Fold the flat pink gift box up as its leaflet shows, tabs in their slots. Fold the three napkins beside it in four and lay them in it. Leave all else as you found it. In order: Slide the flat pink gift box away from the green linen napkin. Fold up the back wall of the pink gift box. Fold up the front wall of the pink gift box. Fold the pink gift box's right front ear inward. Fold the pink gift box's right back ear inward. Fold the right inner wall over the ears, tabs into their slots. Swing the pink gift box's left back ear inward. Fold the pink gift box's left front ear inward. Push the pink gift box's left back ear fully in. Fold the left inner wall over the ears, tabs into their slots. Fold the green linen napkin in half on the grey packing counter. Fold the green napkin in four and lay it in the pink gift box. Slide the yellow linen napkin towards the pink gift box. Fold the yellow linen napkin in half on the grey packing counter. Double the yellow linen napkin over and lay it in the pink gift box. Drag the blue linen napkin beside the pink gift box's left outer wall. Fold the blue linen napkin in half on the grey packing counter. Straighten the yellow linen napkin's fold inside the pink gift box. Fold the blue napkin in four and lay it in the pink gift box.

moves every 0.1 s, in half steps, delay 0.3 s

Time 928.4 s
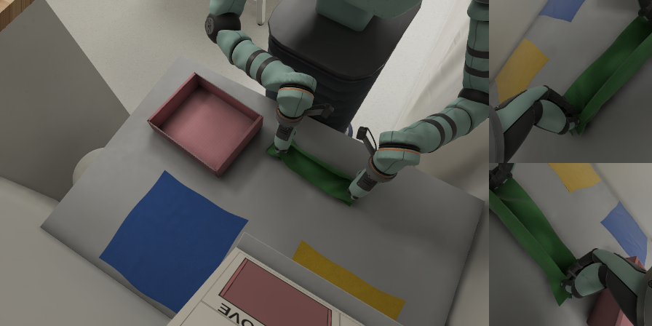C568 R527693338519593532453537420000t514535603i517547605m503547604e485653403 L569693308522593530555463574000t513464603i517453605m504455604e636656348

L501498503
hold
hold
Lt502489496m500503499
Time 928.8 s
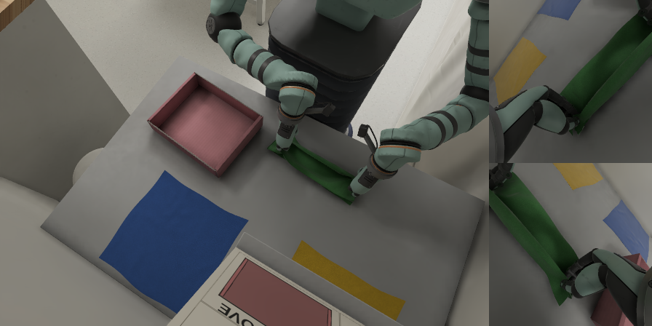C568 R527694340519593532453537420000t514535603i517547605m503547604e485653404 L570694309522593530555462574000t513464603i517453605m504455604e637656349

Rt500506498i500495498m500500499 Lt501495498i500507498m500499500
Rt499495501i501504500m500506501 L499496502t500506501i500497500m499493501
Rt499487502i501509501m500510501 Lt500514502i500491500m499488501
Rt499485502i500511501m500510501 Lt500515502i500489500
Rt499490501i500507500m500506500 Lt500510501
R501496503
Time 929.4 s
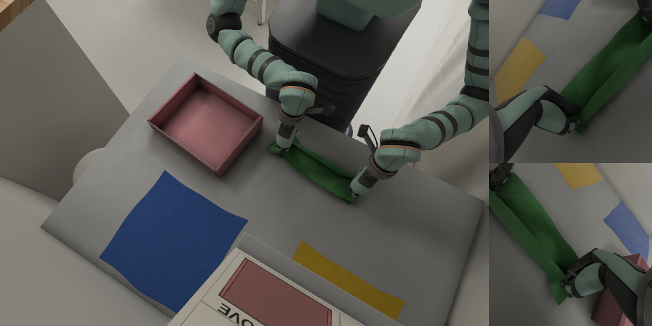C568 R527694340519593532453537420008t513531604i518551605m503552605e485653404 L570694309522593530555462574007t513469604i517450605m503449605e637656349

Li500499500
hold
hold
hold
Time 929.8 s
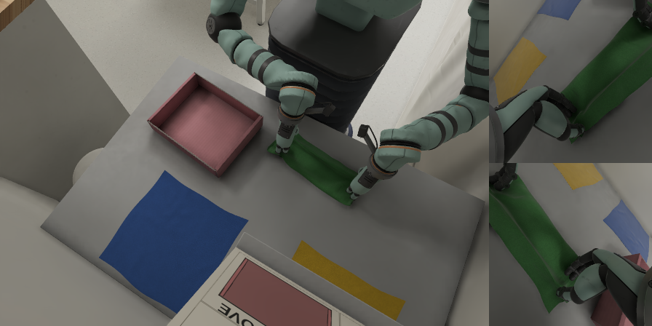C568 R528693340519593532453537420024t512521605i518558605m503558605e485653404 L570694309522593530555462574024t513479605i518442605m503443605e637656349

R499496502 L501494503
R499494502 L501492503
R499490502 L499490502
R498490504 L499490502
R498490504 L499490502
R501488503 L499488502
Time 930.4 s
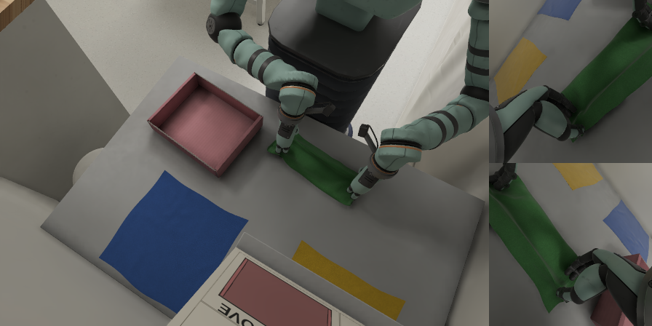C568 R527693340519593532453537420024t512521605i518558605m503558605e485653404 L570693309522593530555462574024t513479605i518442605m503442605e637656349

R502484501 L497484501
R501482498 L496480500500498500500
R500484496 L492482498
R499488493 L489488495500498500500
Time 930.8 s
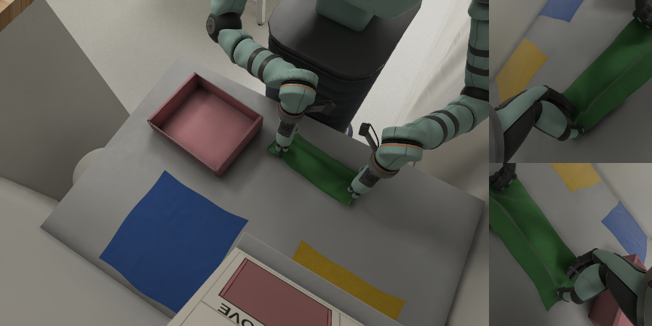C568 R528691340519593532453537420024t512521605i518558605m503558605e485653403 L570691309522593530555463574024t513479605i518442605m503442605e637656348

R493492488 L486492488
R489496481 L481496484
R491502482 L483500485
R494504486 L486502487
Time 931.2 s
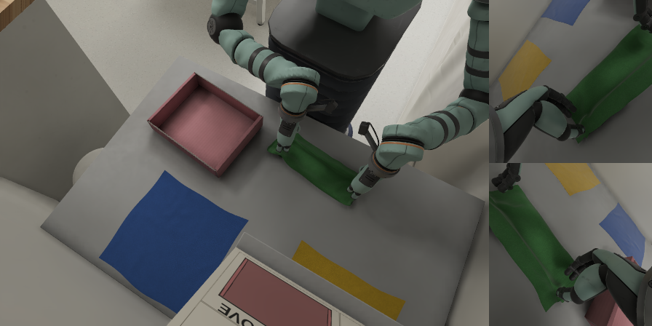C568 R527688338519593532453537420024t512521605i518558605m503558605e486652401 L568688308522593531554462575024t513479605i518442605m503442605e634656345

R495508493 L489508490
R497514496 L492512494
R498516499 L496514498
R499514502 L497516501
